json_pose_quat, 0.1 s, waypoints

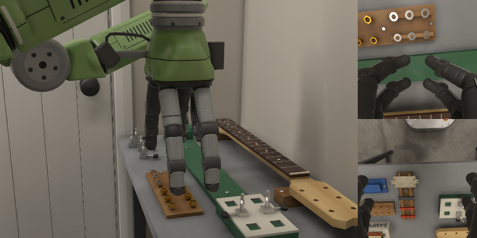R 371 -115 1055, 0 0 -100, 0 100 0, 126, tips 18 -74 147, 18 74 147, -18 74 147, -18 -74 147. L 494 280 966, 2 -1 -100, 12 99 0, 19, tips 19 17 146, 18 -17 147, -18 -17 147, -18 16 146. Base. Camera 258 -579 1222, 23 94 -24, 97 -24 0
{"right": {"position": [0.371, -0.115, 1.055], "rotation": [0.001, 0.000, -1.000, 0.000], "gripper": 0.126, "thumb": [0.018, -0.074, 0.147], "index": [0.018, 0.074, 0.147], "middle": [-0.018, 0.074, 0.147], "ring": [-0.018, -0.074, 0.147]}, "left": {"position": [0.494, 0.280, 0.966], "rotation": [0.011, 0.060, 0.998, -0.003], "gripper": 0.019, "thumb": [0.019, 0.017, 0.146], "index": [0.018, -0.017, 0.147], "middle": [-0.018, -0.017, 0.147], "ring": [-0.018, 0.016, 0.146]}, "base": [0.000, 0.000, 0.000]}

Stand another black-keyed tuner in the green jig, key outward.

{"right": {"position": [0.372, -0.116, 1.055], "rotation": [0.000, 0.000, -1.000, 0.000]}, "left": {"position": [0.473, 0.343, 0.964], "rotation": [0.003, 0.016, 1.000, -0.001], "thumb": [0.019, 0.018, 0.147], "middle": [-0.018, -0.016, 0.146], "ring": [-0.018, 0.017, 0.146]}}
